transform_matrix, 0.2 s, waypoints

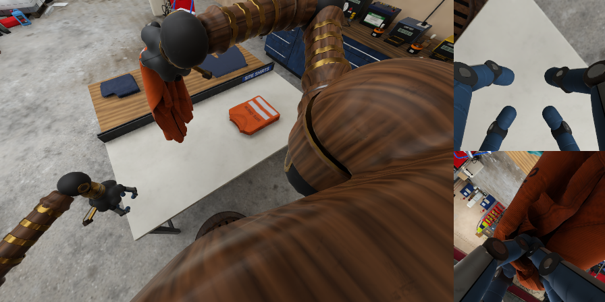R 624 -142 680, 87 0 -50, 0 100 0, 7, tips 0 -8 181, 4 3 181, -4 18 180, -24 -1 173. L 502 299 178, -1 0 -100, 0 100 0, 59, tips 0 40 179, 39 0 179, 0 -39 179, -39 0 179. Base. Head -34 60. Camera 93 -37 959, 40 -28 -87, -56 -83 0
right matrix: -0.499 -0.002 0.867 0.624 0.001 1.000 0.003 -0.142 -0.867 0.003 -0.499 0.680; gripper: 0.007; thumb: 0.000 -0.008 0.181; index: 0.004 0.003 0.181; middle: -0.004 0.018 0.180; ring: -0.024 -0.001 0.173
left matrix: -1.000 0.001 -0.007 0.502 0.001 1.000 0.000 0.299 0.007 0.000 -1.000 0.178; gripper: 0.059; thumb: 0.000 0.040 0.179; index: 0.039 0.000 0.179; middle: 0.000 -0.039 0.179; ring: -0.039 0.000 0.179
base: 0.000 0.000 0.000
head: -0.593 1.056

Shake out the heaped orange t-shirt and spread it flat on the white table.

right matrix: -0.502 -0.002 0.865 0.634 0.000 1.000 0.003 -0.140 -0.865 0.002 -0.502 0.787; gripper: 0.000; thumb: 0.000 0.027 0.155; index: -0.046 0.000 0.140; middle: 0.000 -0.029 0.143; ring: 0.003 0.000 0.156
left matrix: -1.000 -0.007 0.001 0.500 -0.007 1.000 -0.005 0.300 -0.001 -0.005 -1.000 0.179; gripper: 0.060; index: 0.040 0.000 0.179; middle: 0.000 -0.040 0.179; ring: -0.040 0.000 0.179
